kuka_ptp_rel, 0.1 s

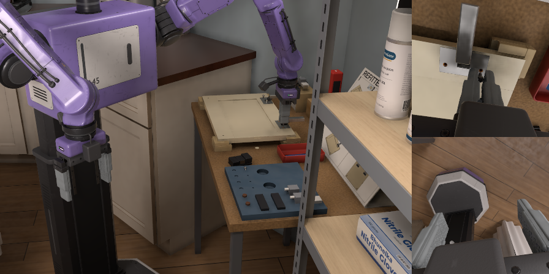R joints 166 28 5 140 118 44 -149, 340 -250 981, 0 0 -100, -1 -100 0, 94. L joints 132 31 -44 103 43 -33 -22, 305 589 855, 0 0 -100, 77 -64 0, 8. Torso joints 785. Base. Camera 1145 -757 1548, -60 67 -44, 74 67 1

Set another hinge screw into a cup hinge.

L: PTP_REL {A1 -0.31, A2 0.27, A3 0.30, A4 -0.17, A5 -0.02, A6 0.28, A7 -0.11}
L: GRIP(5.3)
